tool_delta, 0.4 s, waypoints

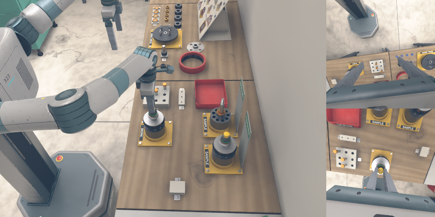R -104 904 791, 0 100 0, -5 0 -100, 20. L -251 756 1077, 0 100 0, 5 0 100, 128. Base. Camera 1094, -5 76 65, 100 6 0

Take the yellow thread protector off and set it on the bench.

R501501487500500500480 L499500500500500500500 B500500500
